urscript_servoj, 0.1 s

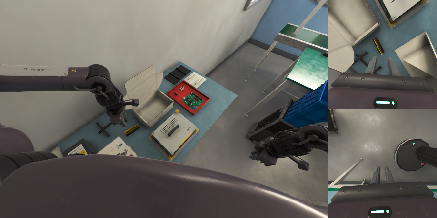R joints 93 92 -121 118 -65 -12 52, 308 -400 132, 0 1 -100, -87 49 1, 12. L joints 107 64 -126 127 -69 -6 -105, 354 259 193, 1 0 -100, -96 -27 -1, 33. Torso joints 846. Base. Head 10 58. Camera 123 12 743, 52 9 -85, 17 -99 0
servoj([1.6249, 1.6076, -2.1126, 2.0600, -1.1300, -0.2169, 0.9161]) # right
rq_move(226) # right
servoj([1.8750, 1.1185, -2.1965, 2.2210, -1.2079, -0.1124, -1.8309]) # left
rq_move(178) # left
set_torso([0.846])
set_base([0.000, 0.000, 0.0000])
set_head([0.1730, 1.0110])

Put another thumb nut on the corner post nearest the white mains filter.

servoj([1.6251, 1.6070, -2.1123, 2.0605, -1.1306, -0.2176, 0.9170]) # right
servoj([1.9126, 1.3840, -2.2136, 2.2434, -1.2879, -0.1487, -1.7309]) # left
set_base([0.000, 0.000, 0.0002])
set_head([0.1715, 1.0109])
